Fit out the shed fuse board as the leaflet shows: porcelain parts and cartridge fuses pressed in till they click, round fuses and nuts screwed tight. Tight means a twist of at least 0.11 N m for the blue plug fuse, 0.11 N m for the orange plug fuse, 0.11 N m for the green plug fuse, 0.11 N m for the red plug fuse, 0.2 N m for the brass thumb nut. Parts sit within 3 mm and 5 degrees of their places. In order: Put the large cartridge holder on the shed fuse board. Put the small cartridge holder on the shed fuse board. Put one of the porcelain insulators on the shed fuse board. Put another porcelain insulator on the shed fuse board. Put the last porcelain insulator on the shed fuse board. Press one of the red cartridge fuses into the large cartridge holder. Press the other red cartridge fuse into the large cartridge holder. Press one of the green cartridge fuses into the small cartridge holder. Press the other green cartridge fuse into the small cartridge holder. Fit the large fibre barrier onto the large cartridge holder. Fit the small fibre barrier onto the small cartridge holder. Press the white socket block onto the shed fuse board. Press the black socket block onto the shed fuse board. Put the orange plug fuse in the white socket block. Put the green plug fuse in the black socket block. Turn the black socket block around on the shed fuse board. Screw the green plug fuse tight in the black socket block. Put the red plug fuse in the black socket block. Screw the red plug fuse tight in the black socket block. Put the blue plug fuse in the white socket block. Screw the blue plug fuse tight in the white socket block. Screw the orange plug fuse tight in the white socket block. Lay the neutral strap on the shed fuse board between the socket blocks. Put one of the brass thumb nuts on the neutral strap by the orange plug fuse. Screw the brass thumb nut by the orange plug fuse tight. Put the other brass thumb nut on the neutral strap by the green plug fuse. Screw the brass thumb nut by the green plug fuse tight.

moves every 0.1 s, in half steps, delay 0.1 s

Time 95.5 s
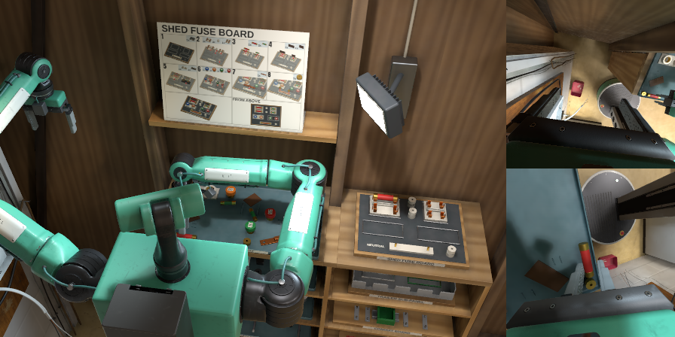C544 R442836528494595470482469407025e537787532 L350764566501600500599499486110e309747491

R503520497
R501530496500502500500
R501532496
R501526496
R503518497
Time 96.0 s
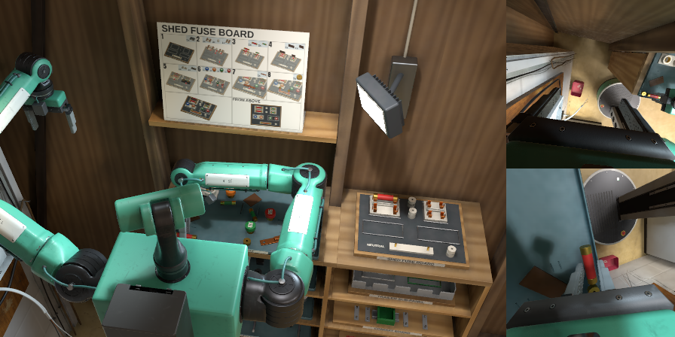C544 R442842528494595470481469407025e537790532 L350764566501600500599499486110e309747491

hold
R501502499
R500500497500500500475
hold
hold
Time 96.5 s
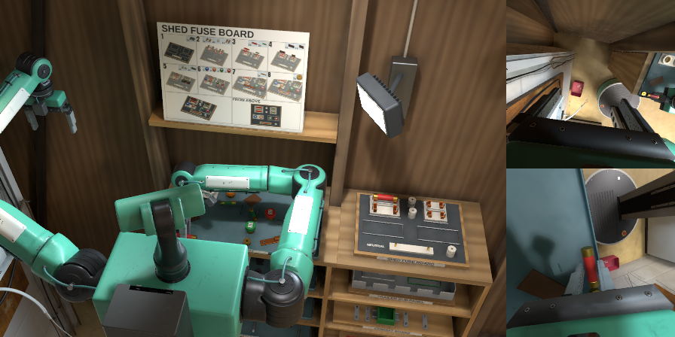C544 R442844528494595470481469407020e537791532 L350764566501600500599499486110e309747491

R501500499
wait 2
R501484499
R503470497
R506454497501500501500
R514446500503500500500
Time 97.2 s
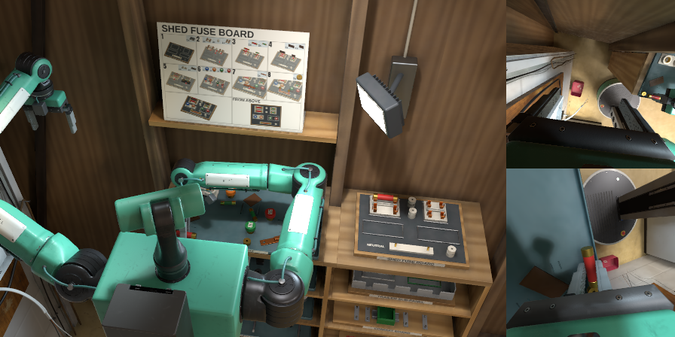C544 R442840528494595470481469407019e537790532 L350764566501600500599499486110e309747491

R535432504506500500500
R561428507506500500500
R593440511506500500500
R617462512506498497500e599474460
R629482512506498497500
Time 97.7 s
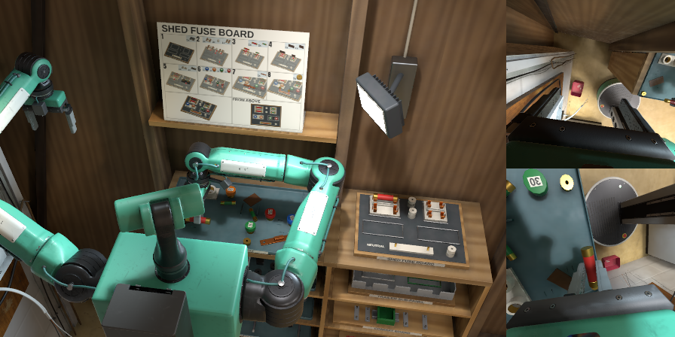C544 R457824530494596474481474405019e549781528 L350764566501600500599499486110e309747491

R630494513506498497500
R632500512507500499500
R632500512507500499500
R630498511507500499500
R627498511508498497500
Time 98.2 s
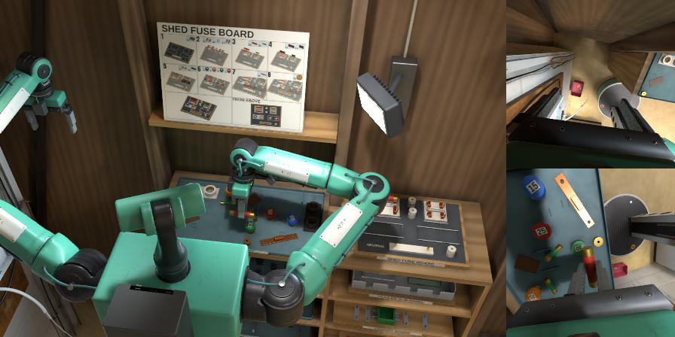C544 R491823534495598480481480404019e577781512 L350764566501600500599499486110e309747491

R620500509508498497500e574502422
R615500509508500497500e565500423
R610498508510500499500
R608498508510500499500
R603500506510500499500
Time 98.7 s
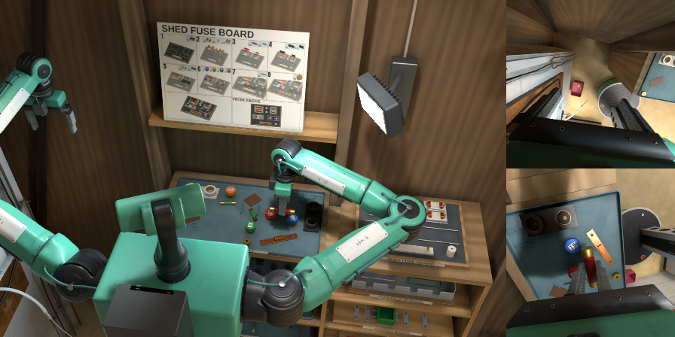C544 R521823537496599489482488402019e597782491 L350764566501600500599499486110e309747491

R600500506508500497500
R595500507508498497500
R589498507507498499500
R582498505507500499500e522500446
R581498507506500500500
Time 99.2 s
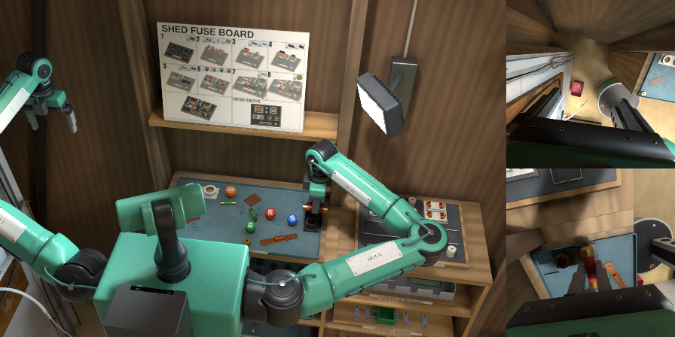C544 R546823539497600496483495402019e607785473 L350764566501600500599499486110e309747491

R582498508504500499500
R588500511504500499500
R592500512504500499500
R593500514
R598498515
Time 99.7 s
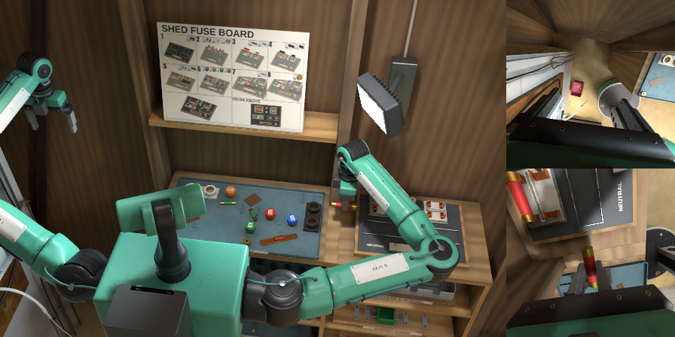C544 R569824542497600500483499402019e611785461 L350764566501600500599499486110e309747492

R599498516504500499500
R593500516
R582504516e500496497
R574510519500498497500
R567516521
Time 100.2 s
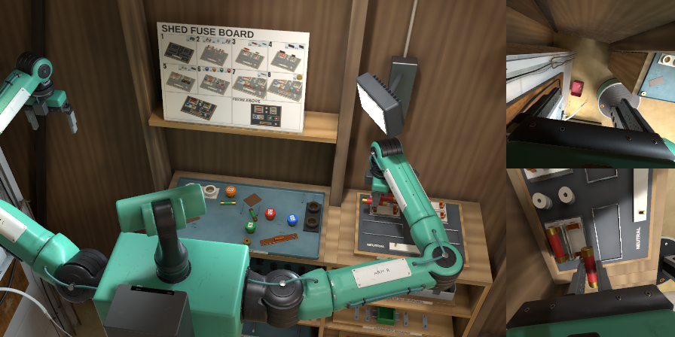C544 R593824547497600501483501402019e612786456 L350764566501600500599499486110e309747491

R547524515500500497500
R527524510500500497500
R510516504
hold
hold
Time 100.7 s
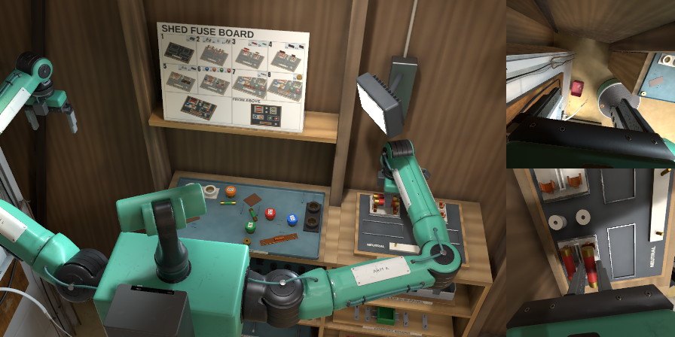C544 R602830551499600501483501401019e612787458 L350764566501600500599500486110e309747491

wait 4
R496498499
hold
hold
hold
R501506496
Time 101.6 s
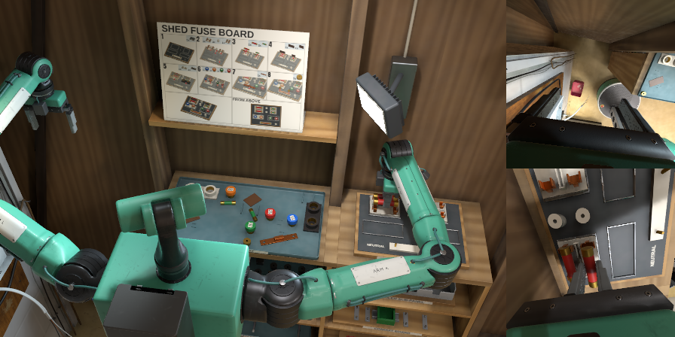C544 R601830551499600501483501401019e612787458 L350764566501600500599499486110e309747491

R503514497
R503514497501500501500
R501512499
R499514499
R499518499
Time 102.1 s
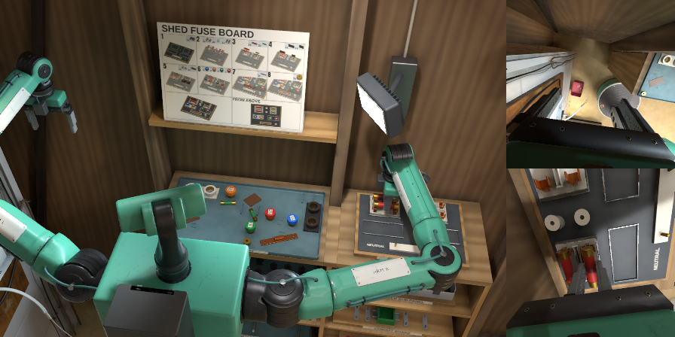C544 R602833551499600502483501401019e612788457 L350764566501600500599499486110e309747491

R499524499
R499530499499500501500
R500524497
R500518497
R500510497
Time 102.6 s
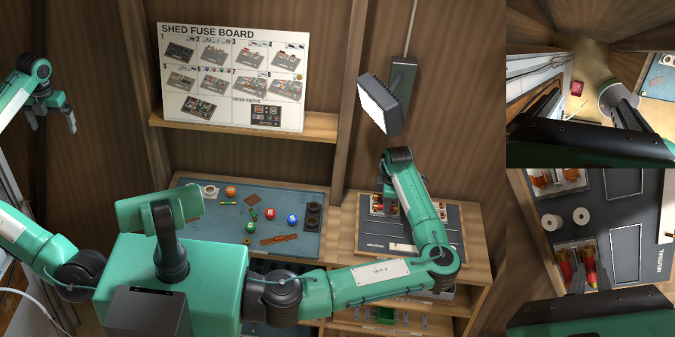C544 R602835551499600502483502401019e612789457 L350764565501600500599499486110e309747492

R500500497
hold
R500498497
hold
hold
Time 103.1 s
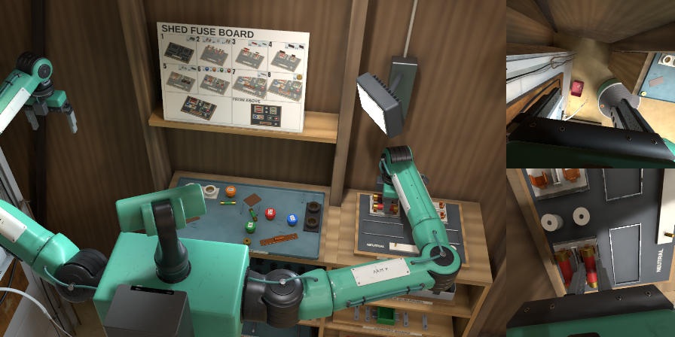C544 R602835551499600501483501401019e612789457 L350764566501600500599499486110e309747492

R500498497500500500510
R500498497500500500506
hold
hold
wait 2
R499494499
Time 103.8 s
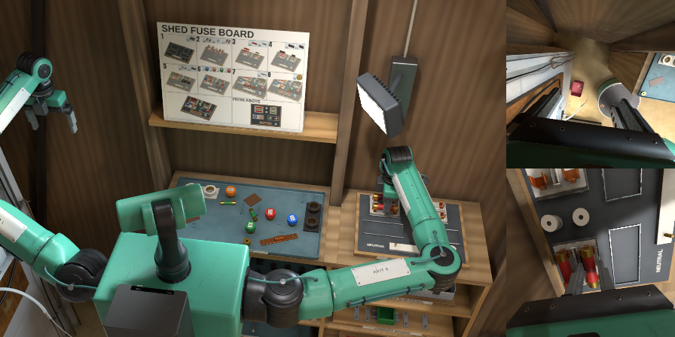C544 R602835551499600501483501401025e612789457 L350764566501600500599499486110e309747491

R499478499
R493462496501500501497
R466460486504498501500
R433470476507496501497
R408486477510496501500
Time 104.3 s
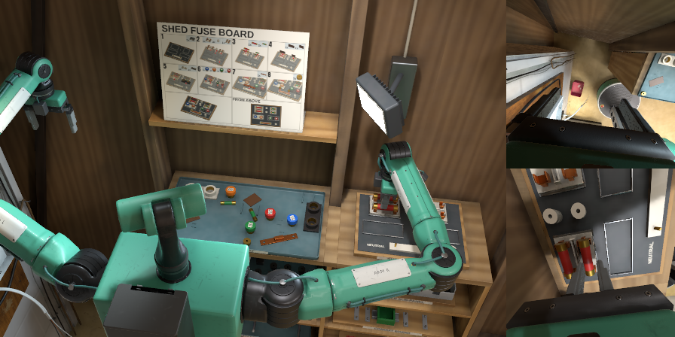C544 R597829549498600503484503401021e612788456 L350764566501600500599500486110e309747491

R397498482509496503500e500496494
R392506492509496503500e497494511
R391506499509496503500
R402506502
R415504503503498500500
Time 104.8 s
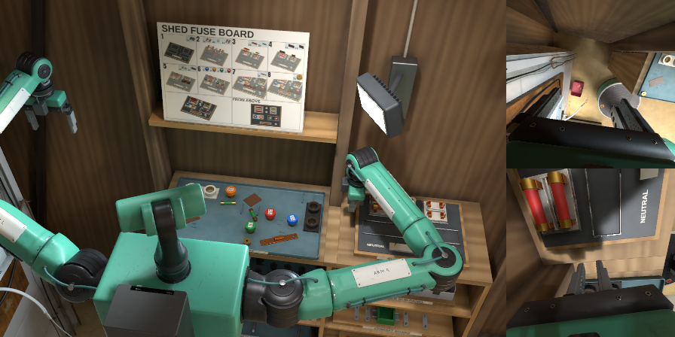C544 R571829546497599511487510401021e612787456 L350764566501600500599499486110e309747492

R422504508503496500500
R422504510
R422502510
R424500512500498500500
R425500513501496499500e478490557
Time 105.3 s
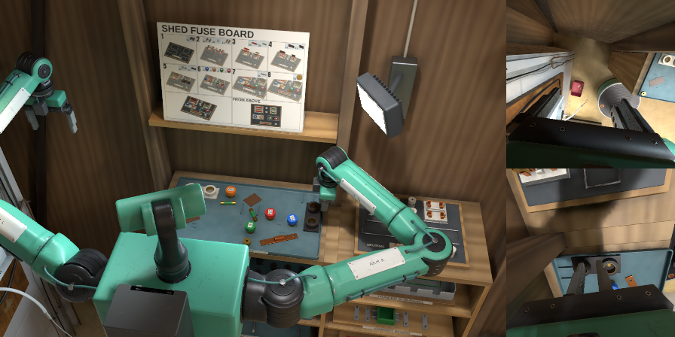C544 R550830549497599512489511401021e609787468 L350764566501600500599499486110e309747492

R424500512e473494561
R424496512e473494558
R427498512500498500500
R425496513503496500500
R425498513
